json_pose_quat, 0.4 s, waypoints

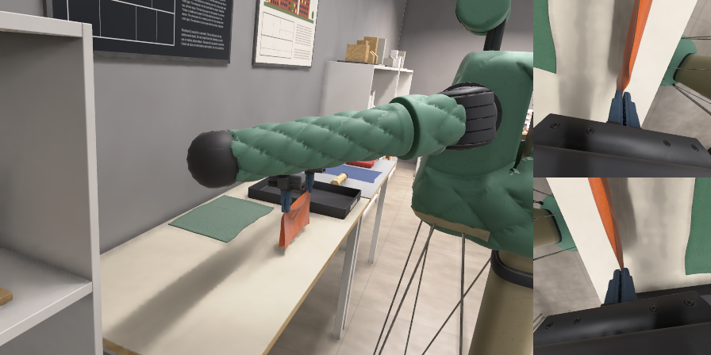R 578 -139 160, -7 -1 -100, 99 10 -7, 2. L 546 112 160, -6 -1 -100, -99 -11 7, 2. Base. Camera 5 1236 618, 47 -84 -28, -86 -50 8
{"right": {"position": [0.578, -0.139, 0.160], "rotation": [0.026, -0.668, -0.743, 0.027], "gripper": 0.002}, "left": {"position": [0.546, 0.112, 0.160], "rotation": [0.024, 0.744, -0.667, -0.021], "gripper": 0.002}, "base": [0.000, 0.000, 0.000]}

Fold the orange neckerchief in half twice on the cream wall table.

{"right": {"position": [0.616, -0.134, 0.108], "rotation": [0.073, -0.665, -0.739, 0.081], "gripper": 0.003}, "left": {"position": [0.584, 0.116, 0.108], "rotation": [0.078, 0.741, -0.664, -0.069], "gripper": 0.003}}
